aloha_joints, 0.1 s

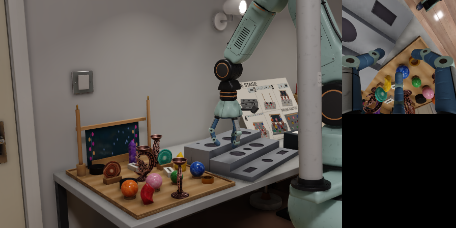R joints -12 14 129 -2 34 -97, 356 77 133, -1 -1 -100, -35 94 0, 56, tips 0 -38 147, 30 17 147, -30 17 147. Torso joints 319. Base. Camera -583 952 469, 81 -55 -18, -56 -83 -2
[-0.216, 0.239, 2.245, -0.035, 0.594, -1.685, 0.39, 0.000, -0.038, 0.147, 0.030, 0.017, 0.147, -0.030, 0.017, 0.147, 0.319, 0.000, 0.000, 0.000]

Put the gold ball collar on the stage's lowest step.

[-0.313, 0.327, 2.238, -0.044, 0.508, -1.640, 0.32, 0.000, -0.031, 0.146, 0.022, 0.012, 0.145, -0.022, 0.013, 0.145, 0.319, 0.000, 0.000, 0.000]
